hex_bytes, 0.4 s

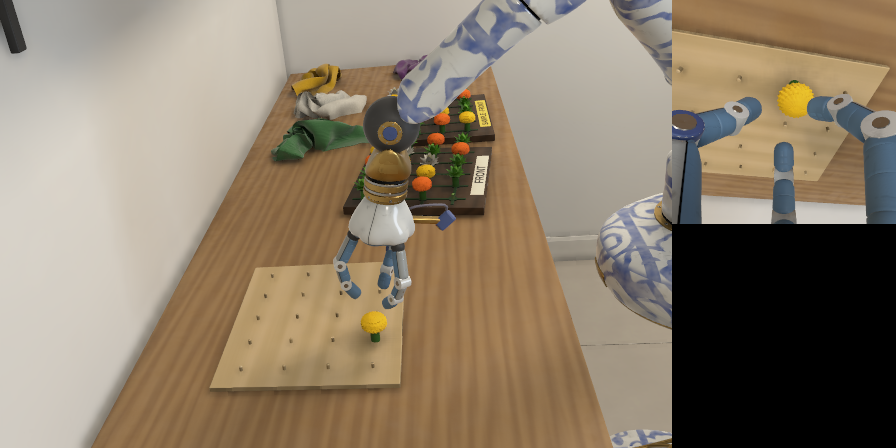R -7 575 909, -17 99 -1, -44 -9 -90, 42, tips 0 -29 147, 26 15 146, -25 14 146. Base. Camera 663, -5 45 89, 99 11 0

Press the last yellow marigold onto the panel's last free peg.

81B8A7886800800800B39800800800800800800800800800800800800
